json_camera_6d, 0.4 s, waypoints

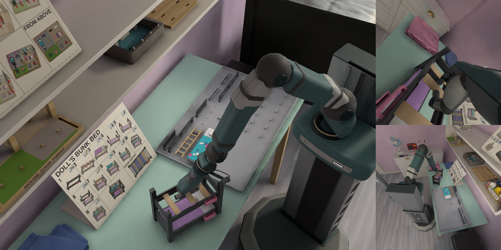R -3 253 1570, -5 50 86, -85 43 -30, 8, tips 18 30 107, 18 63 108, 6 44 63. Base. Camera 1508, -1 -66 -75
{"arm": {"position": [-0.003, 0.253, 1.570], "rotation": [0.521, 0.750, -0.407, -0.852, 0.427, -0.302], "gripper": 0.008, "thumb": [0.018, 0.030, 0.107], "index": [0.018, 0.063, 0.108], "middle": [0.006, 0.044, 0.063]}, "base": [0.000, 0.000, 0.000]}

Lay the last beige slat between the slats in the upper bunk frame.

{"arm": {"position": [-0.003, 0.261, 1.578], "rotation": [0.511, 0.754, -0.413, -0.858, 0.417, -0.301], "gripper": 0.000, "thumb": [0.017, 0.034, 0.104], "index": [0.019, 0.056, 0.105], "middle": [0.006, 0.044, 0.063]}, "base": [0.000, 0.000, 0.000]}
